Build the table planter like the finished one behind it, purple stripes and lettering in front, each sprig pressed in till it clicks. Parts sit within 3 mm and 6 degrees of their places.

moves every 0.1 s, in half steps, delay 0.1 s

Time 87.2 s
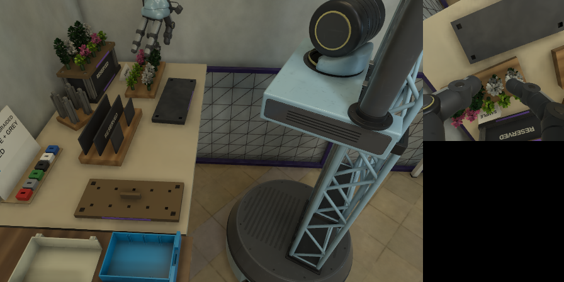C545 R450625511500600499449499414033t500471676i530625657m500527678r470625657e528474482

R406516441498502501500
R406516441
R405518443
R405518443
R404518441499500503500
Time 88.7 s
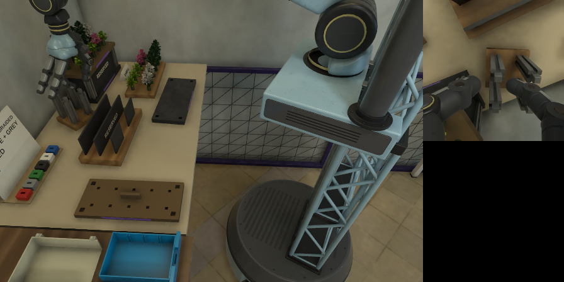C545 R379641469500600497448497415033t500471676i530625657m500527678r470625657e480512463

hold
hold
R498526501499500503500
R496550502t500501500m500498500
R499558503t500505500m500494500
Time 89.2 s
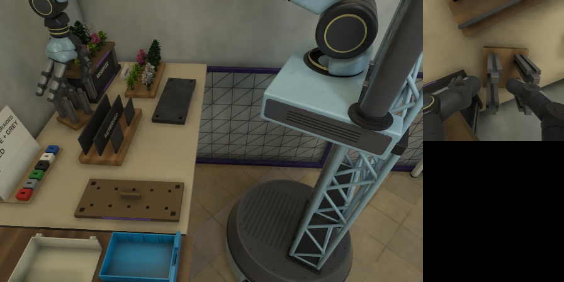C545 R379644469498600497448496415033t500471676i530625657m500527678r470625657e479514463

R498546501t500504500
R502526499t500504501m500494500
Rt500504501m500494500
Rt500505500
Rt500504499m500494498
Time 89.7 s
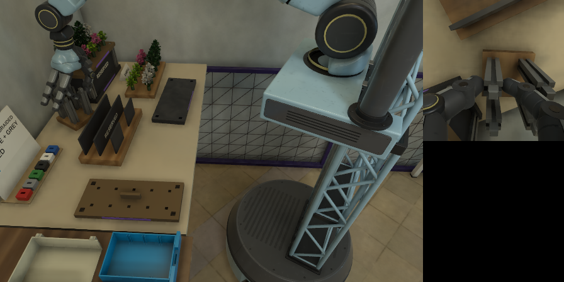C545 R378652469498600497448496415021t500476676i530625657m500520679r470625657e477520464

Rt500510496i500496503m500483493r500496503
Rt500515494i500492507m500476489r500492507
R500494500t500512495i500492506m500480492r500492506
R500476500t500513495i500492506m500480492r500492506
R500452500i500492506m500480492r500492506
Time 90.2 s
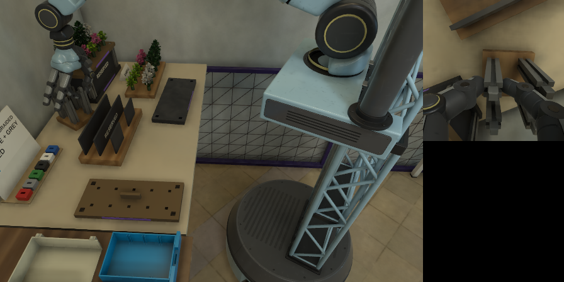C545 R378651469498600497448496415017t500478676i530617663m500518678r470617663e477519464

R501424502i500492505m500479492r500492505
R504406500i500492505r500492505
R517396499500498500500t500513495i500492505m500479491r500492505
R536398497500494500500i500492505r500492505
R561420495500488500500i500492505r500492505
